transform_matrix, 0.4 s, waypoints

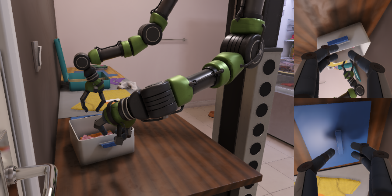R 566 -239 77, 17 1 -98, 98 6 17, 35, tips 0 -27 145, 12 25 146, -12 26 146. L 537 178 132, 12 -66 -74, 95 -14 27, 21, tips 0 20 145, 12 -18 146, -12 -18 146. Base. Camera 627 792 425, -31 -91 -28, -95 32 1
right matrix: -0.056 0.983 0.175 0.566 0.998 0.055 0.008 -0.239 -0.002 0.175 -0.985 0.077; gripper: 0.035; thumb: 0.000 -0.027 0.145; index: 0.012 0.025 0.146; middle: -0.012 0.026 0.146
left matrix: 0.283 0.952 0.117 0.537 0.739 -0.139 -0.660 0.178 -0.612 0.273 -0.742 0.132; gripper: 0.021; thumb: 0.000 0.020 0.145; index: 0.012 -0.018 0.146; middle: -0.012 -0.018 0.146
base: 0.000 0.000 0.000

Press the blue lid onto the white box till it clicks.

right matrix: -0.056 0.983 0.175 0.565 0.998 0.055 0.008 -0.239 -0.002 0.175 -0.985 0.076; gripper: 0.036; index: 0.012 0.026 0.146
left matrix: 0.284 0.952 0.117 0.537 0.739 -0.139 -0.659 0.177 -0.611 0.274 -0.743 0.132; thumb: 0.000 0.020 0.146; index: 0.012 -0.019 0.146
base: 0.000 0.000 0.001
